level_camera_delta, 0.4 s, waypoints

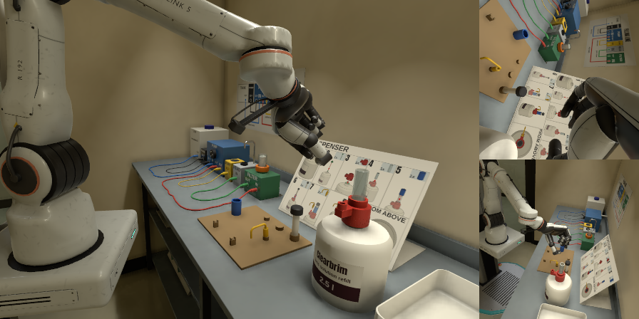R 189 148 595, 69 72 3, -10 6 99, 29, tips 23 32 155, 23 102 156, 9 62 105, -14 57 93, -30 55 85. Base. Camera 1182, 1 24 97, 100 -2 0

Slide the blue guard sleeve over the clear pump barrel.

R417581619499450506501t499500500i500500500m500500500l500500500 B500500500
